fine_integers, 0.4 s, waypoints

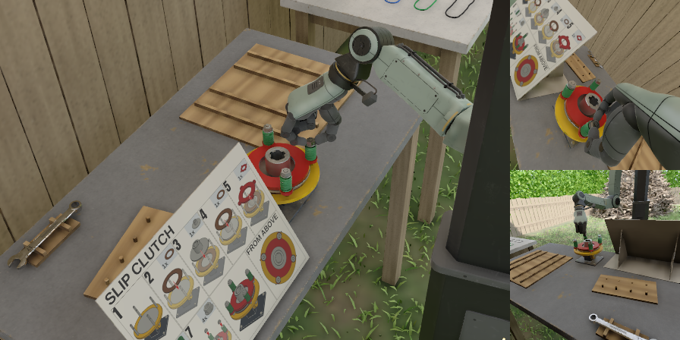R 205 447 144, -1 -1 -100, -36 93 0, 6, tips 22 37 129, 24 72 132, 8 53 77, -13 50 68. Base. Camera -866 82 1149, 66 31 -69, 37 -93 -6
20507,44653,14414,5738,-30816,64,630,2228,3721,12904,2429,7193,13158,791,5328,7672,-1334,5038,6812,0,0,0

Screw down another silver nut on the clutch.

20597,44526,14305,-2040,-31315,-28,0,2389,5183,12253,2694,5692,12319,790,5322,7664,-1332,5073,6735,7,-1,1
